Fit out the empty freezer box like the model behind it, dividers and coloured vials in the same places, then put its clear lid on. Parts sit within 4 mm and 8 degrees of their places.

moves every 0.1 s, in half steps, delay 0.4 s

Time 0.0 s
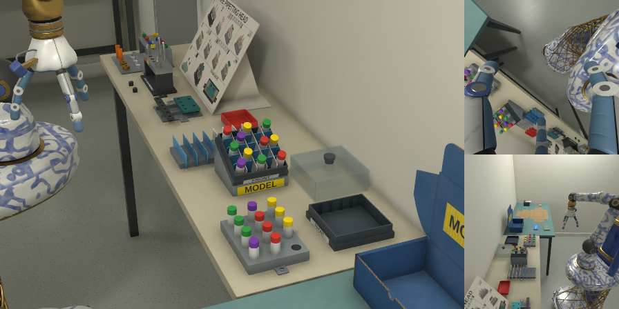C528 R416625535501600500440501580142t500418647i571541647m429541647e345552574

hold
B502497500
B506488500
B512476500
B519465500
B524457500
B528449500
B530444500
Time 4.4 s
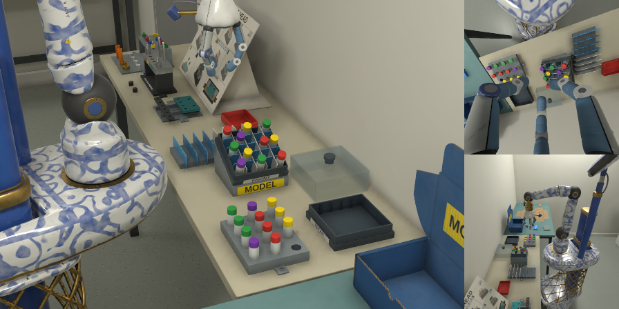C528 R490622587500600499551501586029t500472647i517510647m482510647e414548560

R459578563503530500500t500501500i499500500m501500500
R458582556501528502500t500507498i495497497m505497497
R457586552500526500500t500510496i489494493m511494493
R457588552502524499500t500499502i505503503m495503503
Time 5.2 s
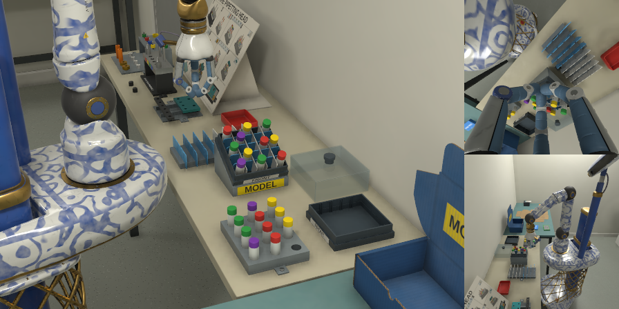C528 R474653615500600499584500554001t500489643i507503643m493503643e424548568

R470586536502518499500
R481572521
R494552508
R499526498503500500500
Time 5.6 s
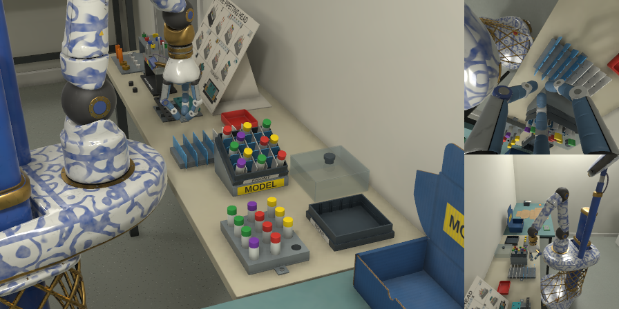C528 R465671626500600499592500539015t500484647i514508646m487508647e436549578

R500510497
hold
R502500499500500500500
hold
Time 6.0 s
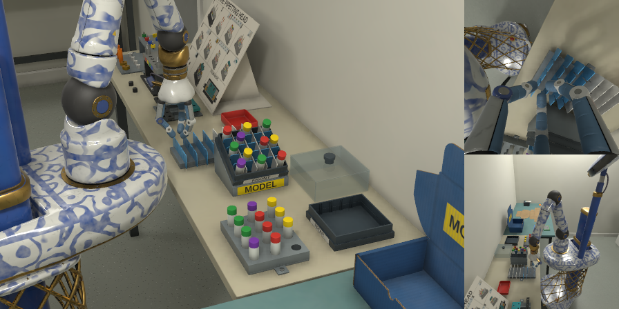C528 R463683629500600500594500535015t500484647i514508646m487508647e444553587

hold
R504518502
R507536505
R504544505
R501538502
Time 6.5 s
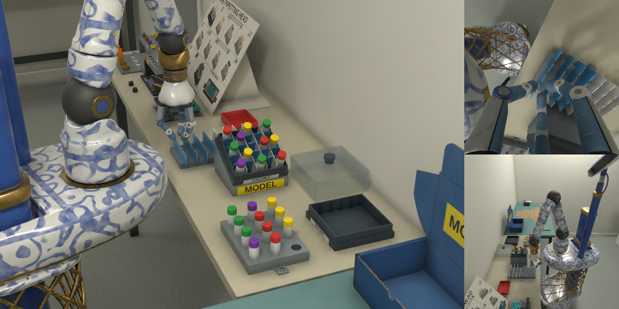C528 R463683629500600500594500535015t500484647i514508646m487508647e444553587

R499522498
R500508500
hold
hold
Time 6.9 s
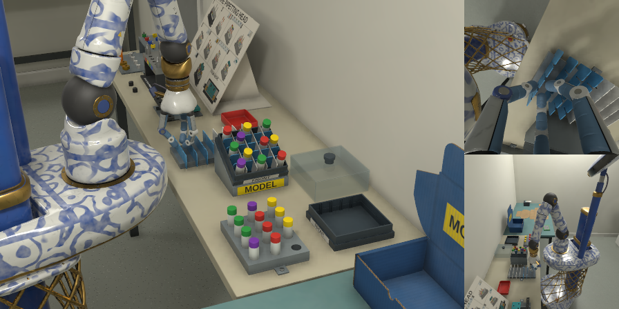C528 R464691629500600500594500535015t500484647i514508646m487508647e449557593

Rt500503500i498499500m503498500
Rt500505500i496498500m505497500
Rt500505500i496498500
Rt500505500i496498500m505497500
Rt500505500i496498500m505497500
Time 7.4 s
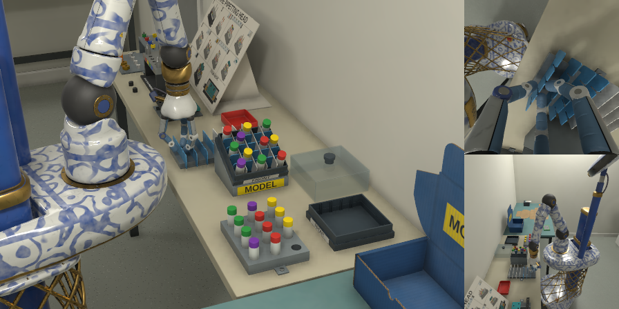C528 R464692629500600500594500535015t500484647i514508646m487508647e450557594

Rt500501500i496498500m501499499
Ri495497500
Ri495497500
Rt500509496i493496495m510494495
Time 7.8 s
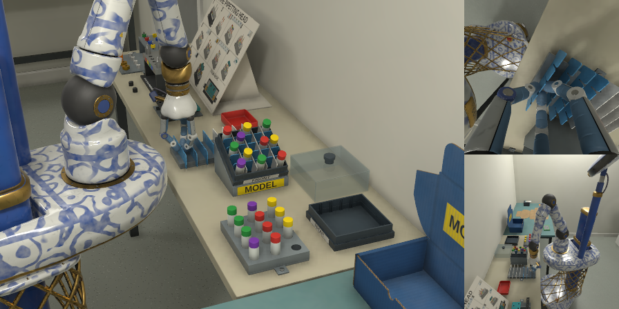C528 R464692629500600500594500535005t500490647i510506647m492505648e450557594

Rt500515493i486491489m517490490
R500496500t500519490i481488485m522487485
R500476500t500517490
R500452500
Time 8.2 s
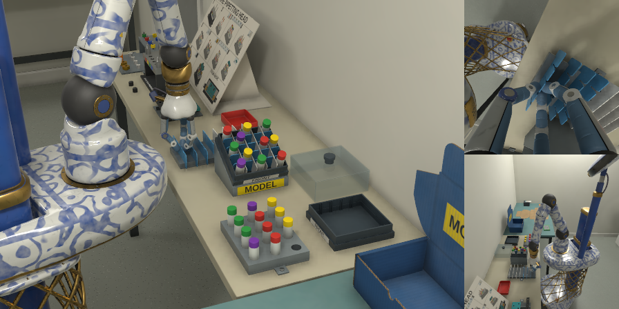C528 R464692629500600500594500535001t500490647i506504647m493504647e450557594

R500434500
R500422500i482489486
R503412497
R510406494
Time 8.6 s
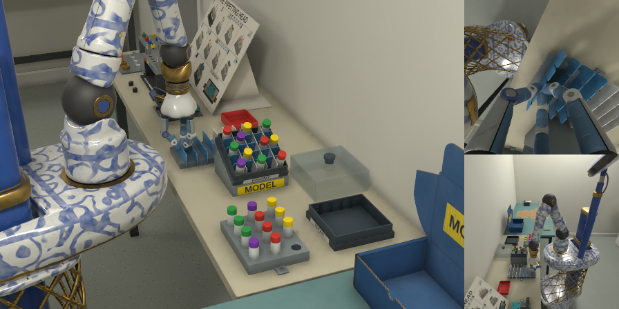C528 R464689629500600500594500534000t500492647i506504646m495504646e447555590

R532410479
R553424463
R571442451
R580454443
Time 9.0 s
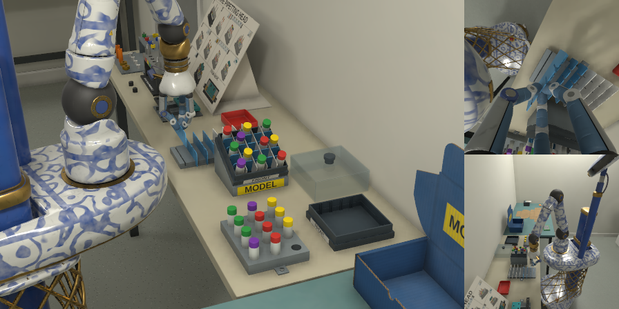C528 R464672629501600500594499535000t500492647i506504646m495504646e435549578

R585464439
R588470436
R589478438
R590482437499502498500
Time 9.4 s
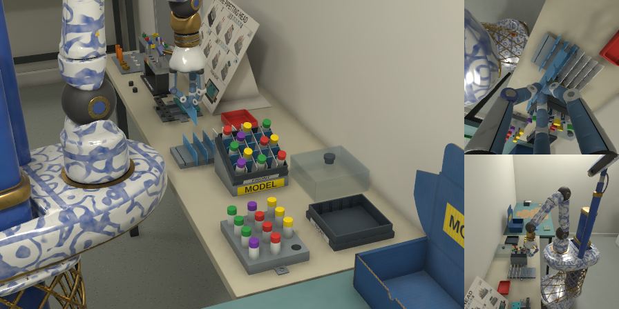C528 R478656619500600501594500535000t500492647i506504646m495504646e430548571

R589486435
R589490435
R588494436
R591498434
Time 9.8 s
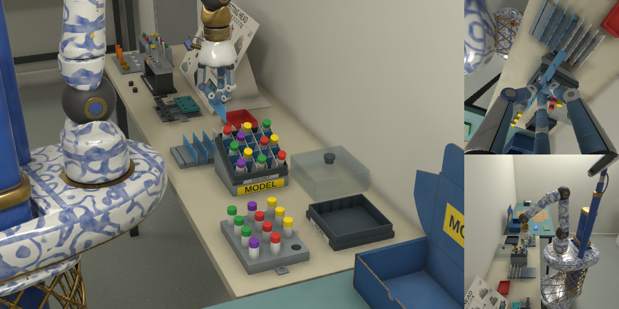C528 R494651607500600501594500535000t500492647i506504646m495504646e434548571

R589500435
R590502437500502500500
R590504437
R589508435499500498500
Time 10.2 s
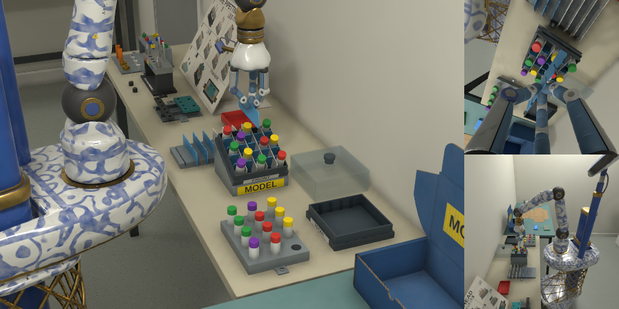C528 R513649594500600500594500534000t500492647i506504646m495504646e445551571

R588512436e571534482
R589514438
R589518438
R587522439
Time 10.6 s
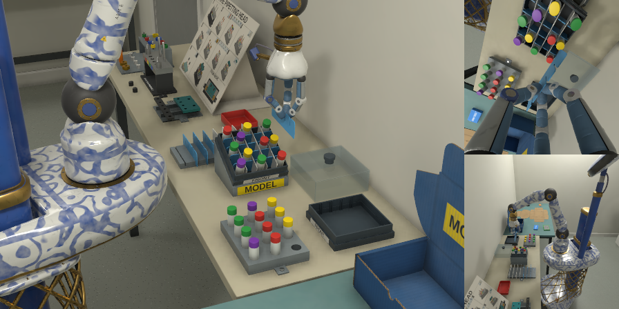C528 R532649580499600501594501533000t500492647i506504646m495504646e460556570

R586528441
R580536443499502498500
R571550451
R559562461
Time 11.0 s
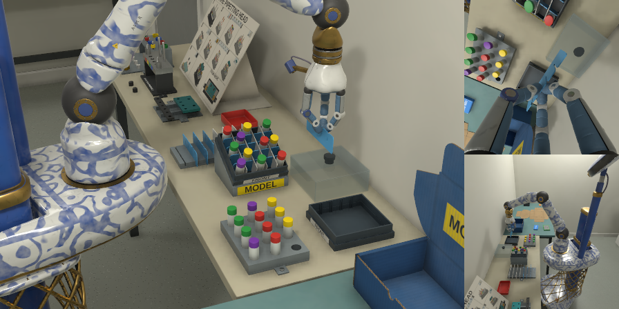C528 R551652566499600500594501533000t500492647i506504646m495504646e476566566

R537574476
R518582490
R504572499
R501554502
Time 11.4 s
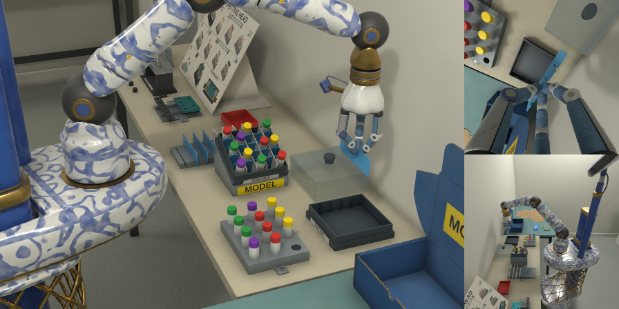C528 R567661554499600500594501533000t500492647i506504646m495504646e490580561

R500530503
hold
hold
hold
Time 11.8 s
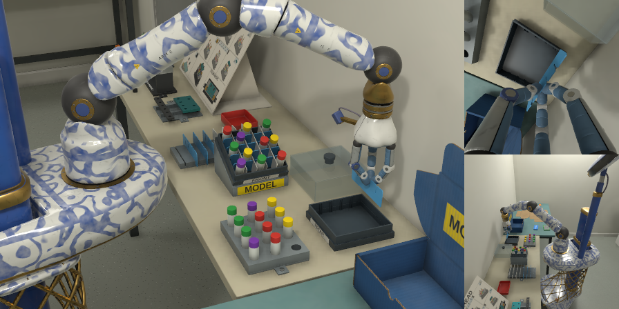C528 R571676552499600500595501533000t500492647i506504646m495504646e495587560

R502512496497500500500
R502524493
R502528496497500500500
R500526497
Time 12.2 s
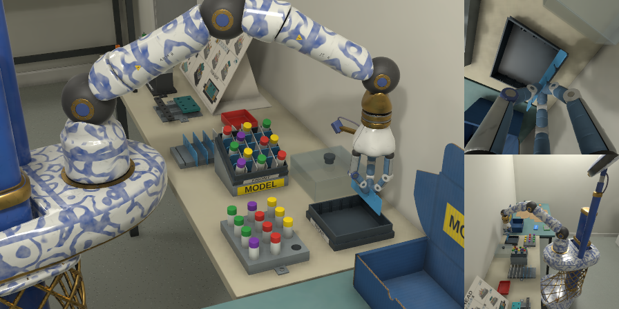C528 R570679552500600500595500533000t500492647i506504646m495504646e495587560

R500528500
R502532499
R500532500
R500530500
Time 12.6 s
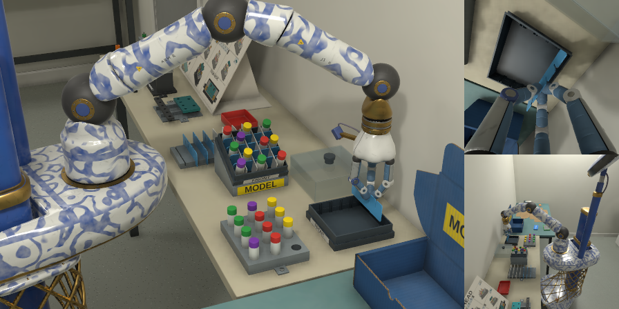C528 R571684551500600498595501533000t500492647i506504646m495504646e497590561

R500520500
hold
hold
Rt500512493i486491490m515490490
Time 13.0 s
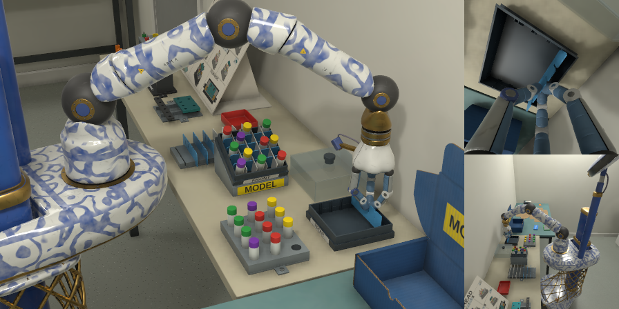C528 R571691551500600498595501533000t500492647i506504646m495504646e498593561

Rt500504498i495497497m505497497
Rt500499500i501500500m499500500
Rt500499500i501501500m499501500
Rt500499500i501501500m499501500
Rt500498499i502501499m498501499
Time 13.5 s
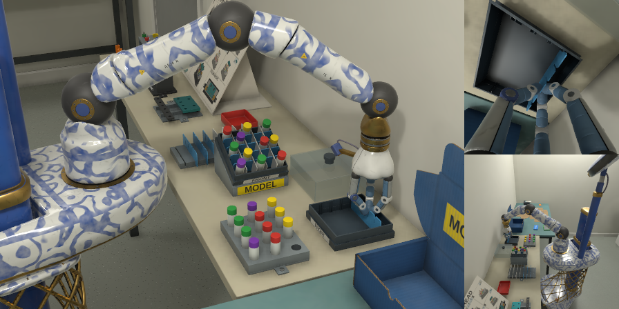C528 R571692551500600498595501533001t500491647i507505647m494505647e499593560

Rt500495500i504502500m495502500
Rt500494499i505502500m494502500
Rt500496500
Rt500499500i503501500m497501500
R500494500
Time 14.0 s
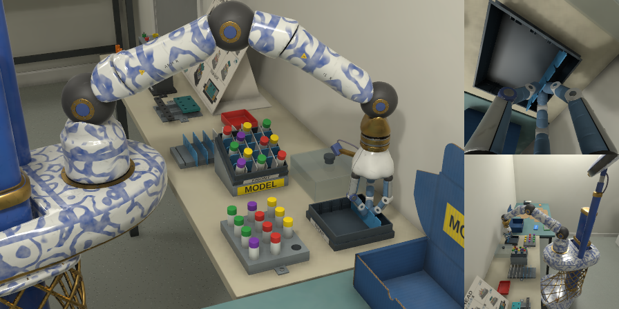C528 R571692551500600498595501533006t500487647i509506646m492506646e499593560

R500474500
R500448500
R498422501
R495406504
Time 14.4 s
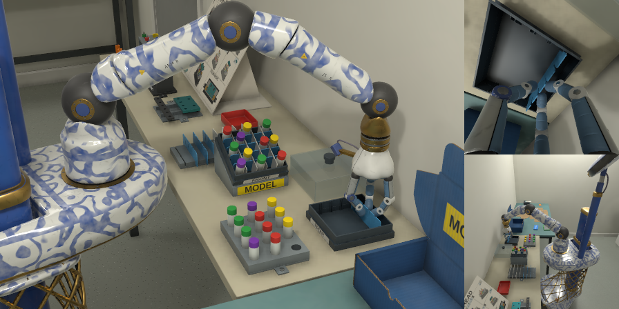C528 R571692551500600498595501533015t500484647i513508646m487508646e498593560

R480404517
R461414531
R442432546
R429446555
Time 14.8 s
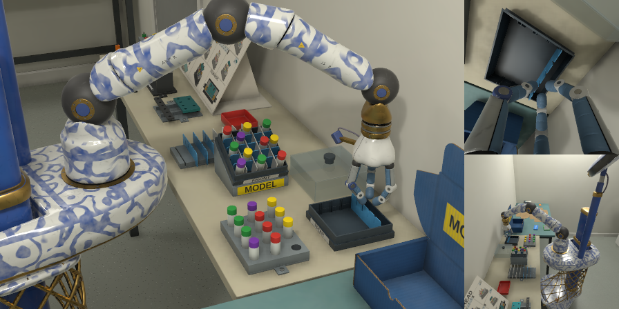C528 R571680551500600498595500533015t500484647i514508646m487508646e494586561

R421458561
R416466565
R415474567501500502500
R416480568
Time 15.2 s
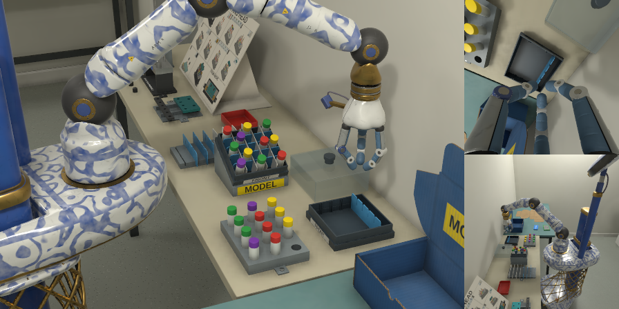C528 R560662560501600498595500533015t500484647i514508646m487508646e483572565

R415484569
R413488571
R413492568501498502500
R412496569
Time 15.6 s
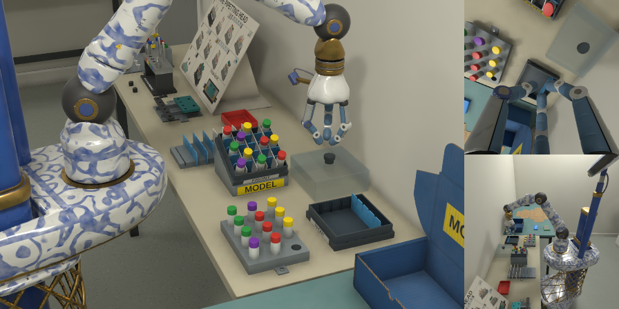C528 R542656574501600498594500533015t500484647i514508646m487508646e467560570

R412498569
R413502571
R415506569
R415508569503500503500
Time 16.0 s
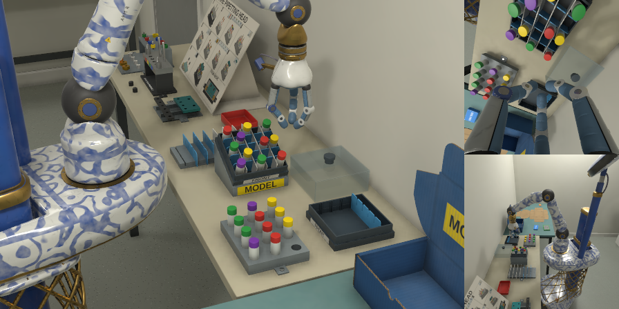C528 R526654587501600498594499534015t500484647i514508646m487508646e453553573

R413510568
R415514567
R416518568
R418524567501498502500
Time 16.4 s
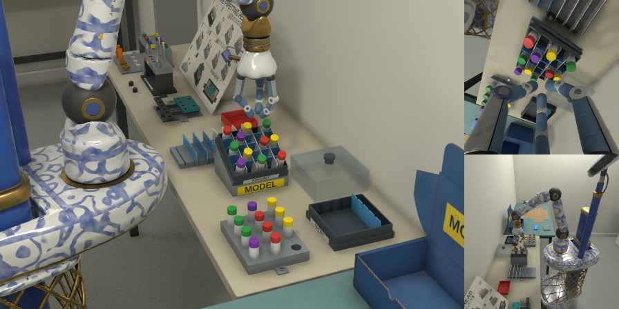C528 R508655602501600498594500534015t500484647i514508646m487508646e442550574

R421530564
R424536562
R431548555
R444562545503500500500
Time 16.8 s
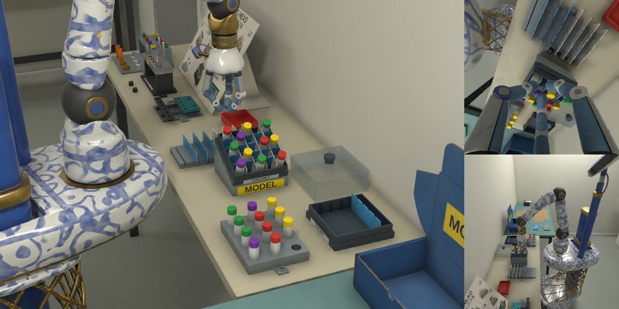C528 R490658616500600499594500534015t500484647i514508646m487508646e437549575

R464576528
R482582515
R494582505
R500574500
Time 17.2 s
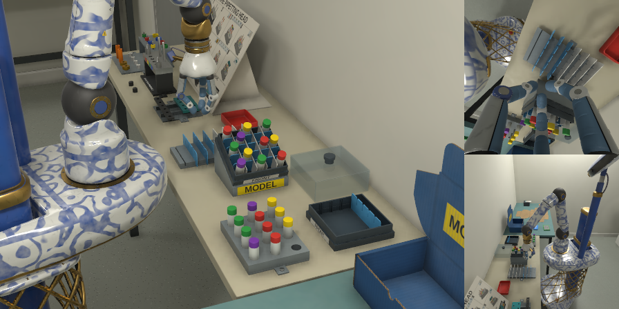C528 R474667629500600499594500534015t500484647i514508646m487508646e439551581

R500558497
R499542498
R500524500
hold
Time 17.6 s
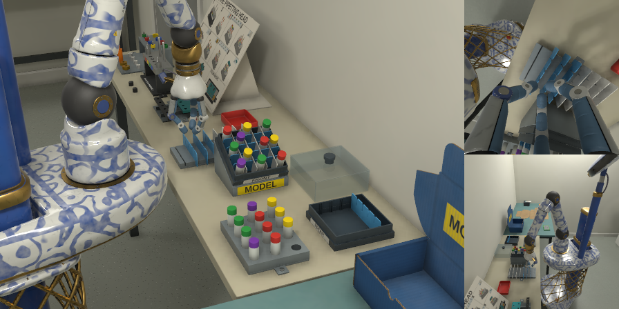C528 R470684632500600500594500534015t500484647i514508646m487508646e449556592

hold
hold
hold
Rt500503500i498499500m502499500
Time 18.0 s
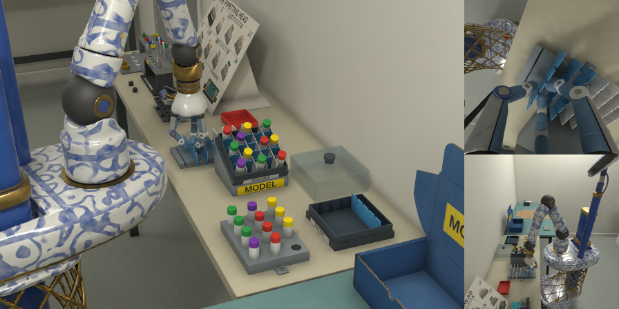C528 R470692632500600500594500534015t500484647i514508646m487508646e452559596

Rt500505500i496498500m503498500
Rt500505500i496497500m504498500
Rt500505500i496497500m504498500
Rt500505500i496497500m504498500
Rt500501500i495497500m504497500
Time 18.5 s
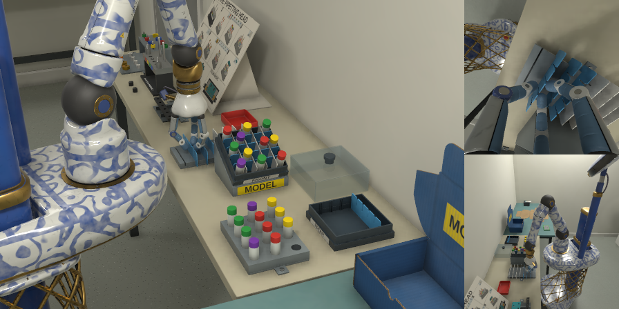C528 R470692632500600500594500534011t500487647i512507647m488507646e452559596

Rt500499500i500500499m504497500
Rm505496499
Rt500509496i492495495m506496495
Rt500515493i484490491m513492490
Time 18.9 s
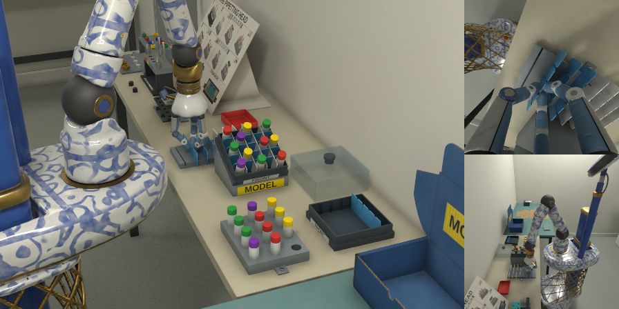C528 R470692632500600500594500534004t500491647i509505647m491506647e452558596

R500496500t500519490i478487486m518489485
R500474500t500517490i480488486
R500452500
R500434500
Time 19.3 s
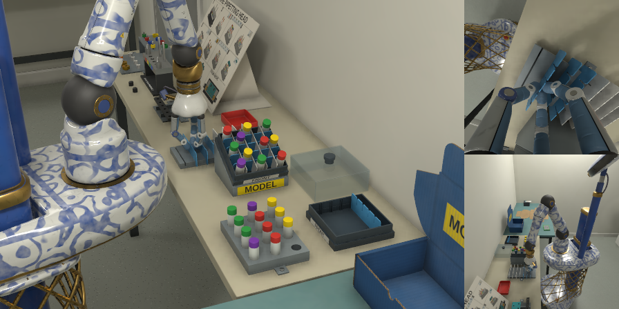C528 R470692632500600500594500534000t500491647i507504646m494504646e452559596

R500424497
R504418481
R512420458
R518440432
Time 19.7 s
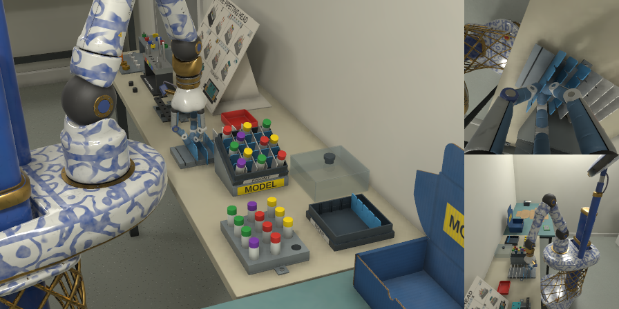C528 R470685631500600500594500534000t500492646i506504646m495504646e447555590

R523464410
R528476397
R532480395
R537484395
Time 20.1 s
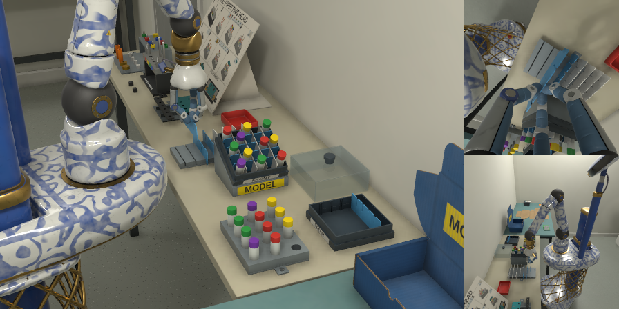C528 R472668626500600501594499534000t500492646i506504646m495504646e435549577

R543486399
R552490401
R559492406497502500500
R566494410
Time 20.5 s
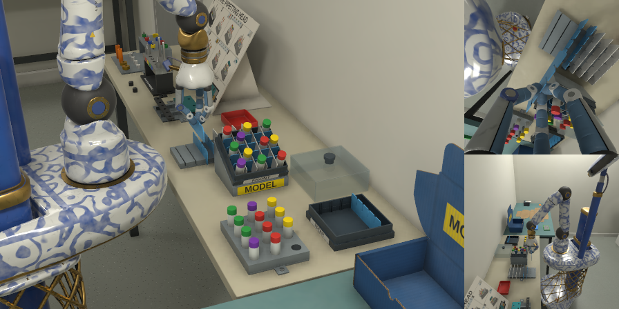C528 R479663602500600501594499534000t500492646i505504646m495504646e427548568

R572496415
R581498419
R584500423
R590502429
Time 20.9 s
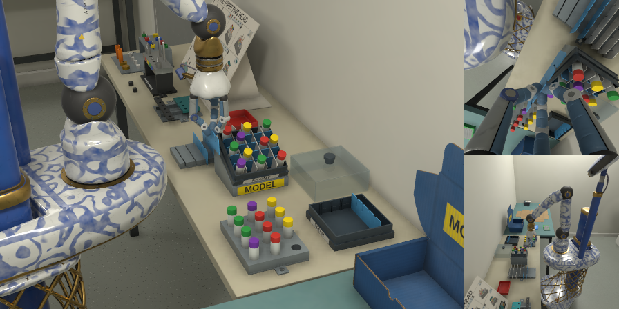C528 R489661584500600501594500534000t500492646i505504646m495504646e429548566

R594504434
R597508441
R601508449499502498500e587532492
R606510458
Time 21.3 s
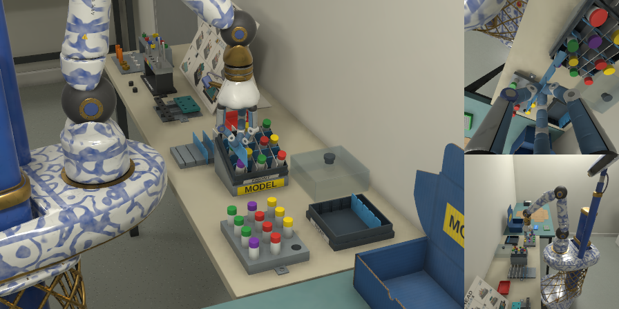C528 R506660568500600501594500534000t500492646i505504646m495504646e443550567

R609510465
R611512474
R612514481
R612520484
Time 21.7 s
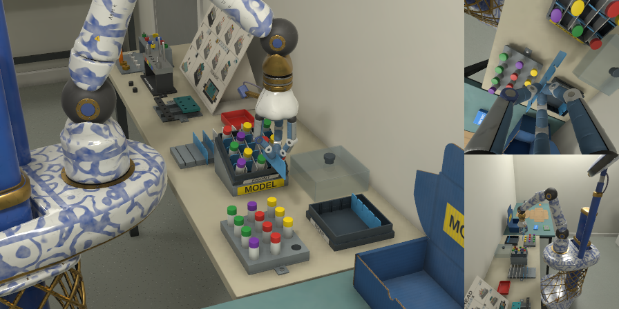C528 R526661556499600501594501533000t500492646i506504646m495504646e461556566

R605526487
R582546488
R556564492
R530568495
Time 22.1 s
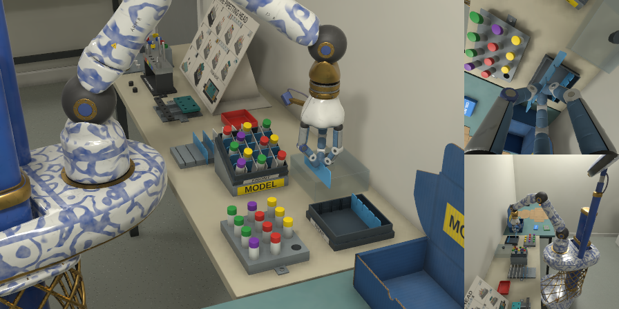C528 R549663551499600500594501533000t500492646i506504646m495504646e479569565

R512556498
R503532500
hold
hold
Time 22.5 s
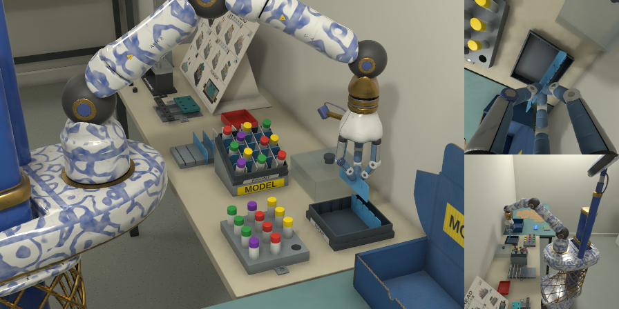C528 R565675549499600500594501533000t500492646i506504646m495504646e491581563

hold
R498514501500500503500
R498526501502500506500
R500530500502500506500
